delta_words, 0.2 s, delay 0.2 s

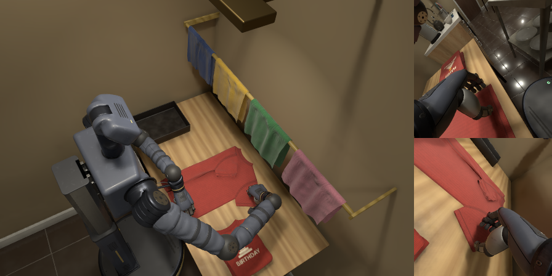R 297 1414 664, 11 99 9, -49 -3 87, 38, tips 15 20 124, 21 74 126, 4 73 125, -13 74 122, -28 76 109. L -63 1395 583, 0 100 0, -49 0 87, 47, tips 15 -15 124, 21 -77 125, 4 -77 125, -13 -77 121, -27 -80 109. Base. Camera 2248, 3 81 59, 100 -4 0

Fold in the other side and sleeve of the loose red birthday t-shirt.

R right 0 close 1t500500500i500499500m500499500r500500500l500499500 L right 8 down 19 near 16 tipaway 0 close 13t500490499i500507499m500505499r500503500l500504500 B500500500
